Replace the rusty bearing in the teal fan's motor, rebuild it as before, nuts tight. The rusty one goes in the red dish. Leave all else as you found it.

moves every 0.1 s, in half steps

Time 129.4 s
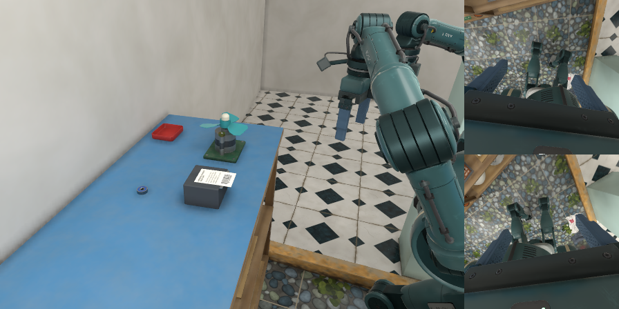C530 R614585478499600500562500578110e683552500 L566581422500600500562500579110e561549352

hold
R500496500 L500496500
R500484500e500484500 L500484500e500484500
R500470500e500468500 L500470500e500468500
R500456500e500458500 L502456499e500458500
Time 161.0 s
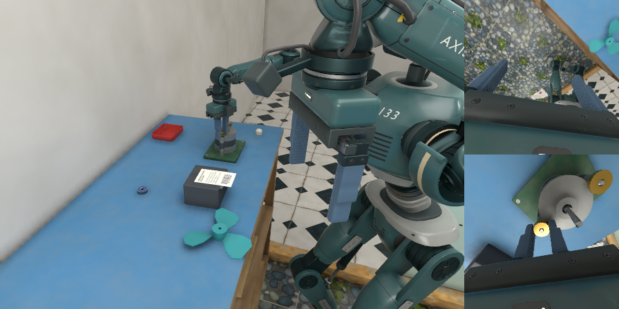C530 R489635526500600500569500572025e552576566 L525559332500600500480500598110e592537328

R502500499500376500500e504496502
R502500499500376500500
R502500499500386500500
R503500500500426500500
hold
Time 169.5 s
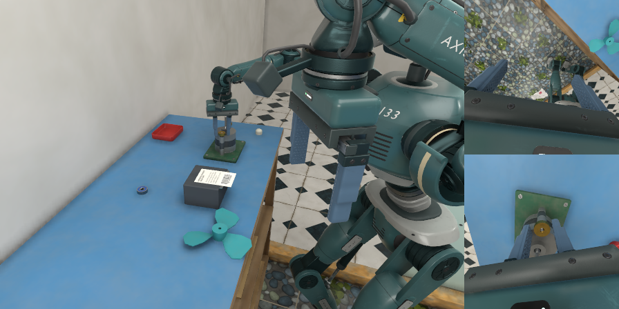C530 R489635526499600500400499496035e553576566 L525559332500600500480500598110e592537328

R500500500500576500500
R500500500500526500500
R503500500499460498500e497490497
R503500500500406500500
R503500500502380499500
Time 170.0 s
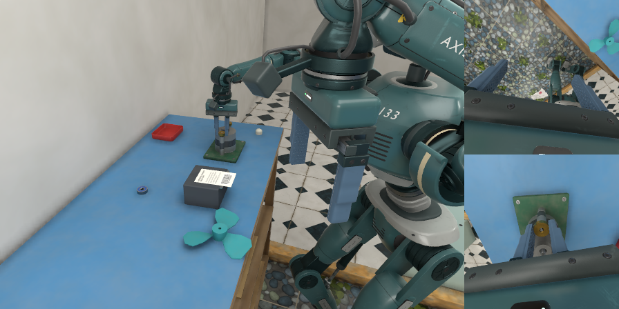C530 R489635526499600500400499497025e553575566 L525559332501600500480500598110e592537328

R502500499502376499500
R502500499500376500500
R503500500500376500500
R503500500500376500500
R503500500502376499500e499494498
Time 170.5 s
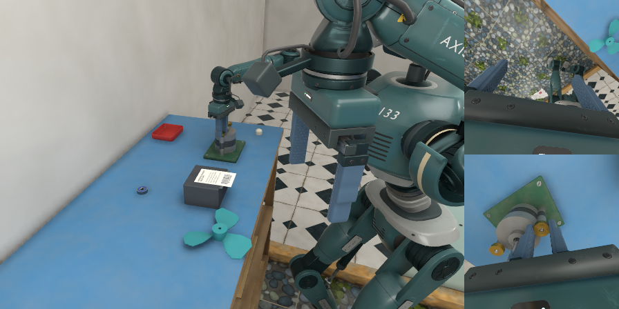C530 R489635526499600500459499409025e553576567 L525559332500600500480500598110e592537328

R502500499502376499500
R502500499500376500500
R502500499500376500500
R503500500502376499500
R503500500502376499500
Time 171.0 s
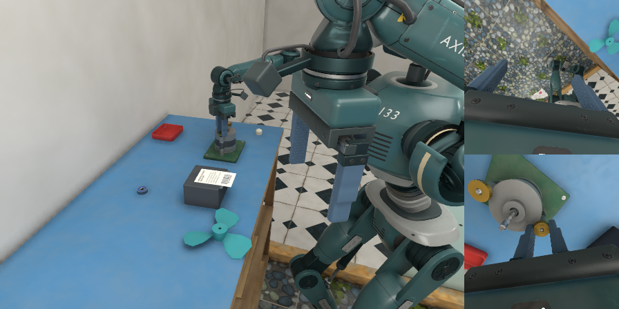C530 R489635526499600500556500417024e553576567 L525559332500600500480500598110e592537328

R502500499500378500500e499496498
R502500499500378500500
R502500499500376500500
R502500499500376500500
R502500499500376500500
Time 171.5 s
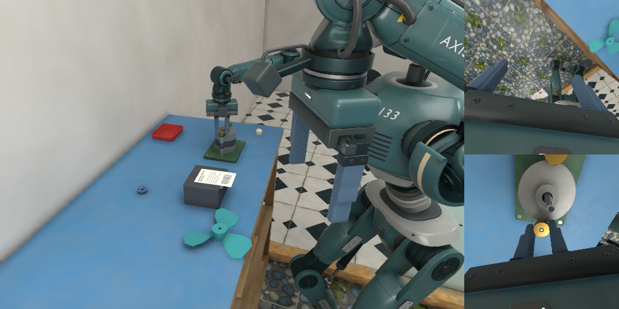C530 R489635526499600500597501525024e552576566 L525559332501600500480500598110e592537328

R502500499500376500500e499494498
R502500499500376500500
R502500499500376500500
R502500499500376500500
R503500500500376500500
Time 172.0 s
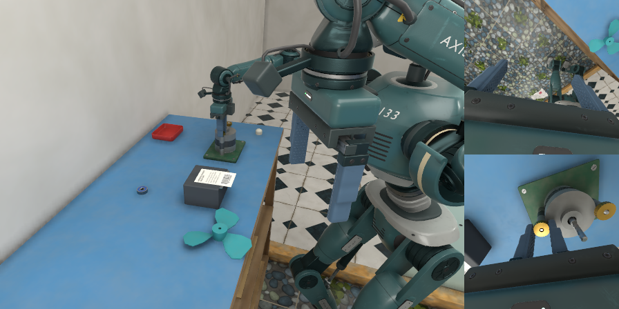C530 R489635526500600500520500598024e552576566 L525559332500600500480500598110e592537328

R503500500500384500500
R502500499500426500500
hold
hold
hold
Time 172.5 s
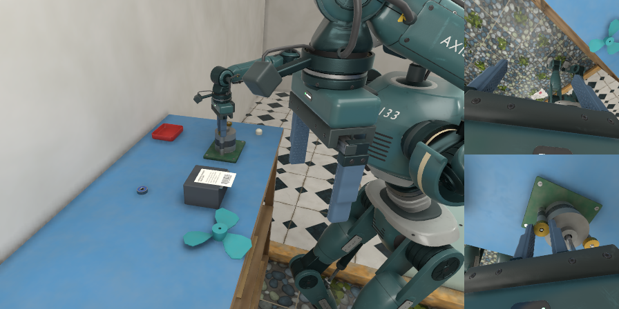C530 R489635526499600500466500594024e552577566 L525559332500600500480500598110e592537328

R503500500500550500510e499494498
R503500500500598500500
R502500499500622500500
R500500500500624500500
R498500501500622500500e499494498
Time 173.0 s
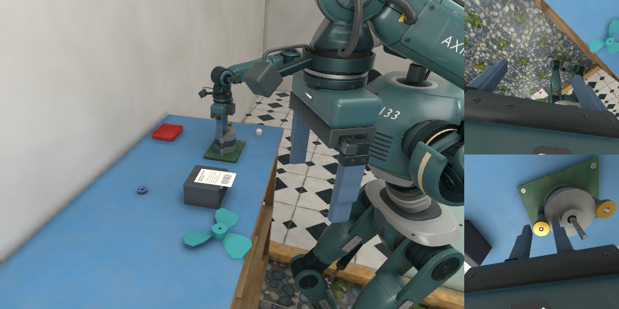C530 R489635526500600500542500591034e553577566 L525559332500600500480500598110e592537328

R498500501500622500500
R499498498500622500500
R500500500500622500500
R500500500500622500500
R501500502500624500500
